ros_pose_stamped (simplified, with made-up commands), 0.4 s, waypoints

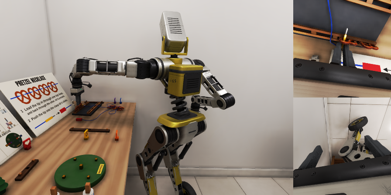R 80 -302 661, 0 -2 -100, -96 30 0, 110. L 477 481 832, 0 0 -100, -81 58 0, 7. Base. Camera -709 678 1208, 80 -53 -27, -54 -84 4
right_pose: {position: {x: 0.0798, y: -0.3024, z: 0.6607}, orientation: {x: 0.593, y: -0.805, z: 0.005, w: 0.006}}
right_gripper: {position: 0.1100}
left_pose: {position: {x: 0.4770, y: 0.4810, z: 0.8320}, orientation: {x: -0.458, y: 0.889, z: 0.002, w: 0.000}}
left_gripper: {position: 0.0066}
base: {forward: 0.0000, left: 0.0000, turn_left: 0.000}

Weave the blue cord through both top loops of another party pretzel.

right_pose: {position: {x: 0.0798, y: -0.3027, z: 0.6608}, orientation: {x: 0.593, y: -0.805, z: 0.005, w: 0.006}}
left_pose: {position: {x: 0.4763, y: 0.4808, z: 0.8323}, orientation: {x: -0.458, y: 0.889, z: 0.002, w: 0.000}}
left_gripper: {position: 0.0176}
base: {forward: 0.0001, left: 0.0000, turn_left: 0.000}
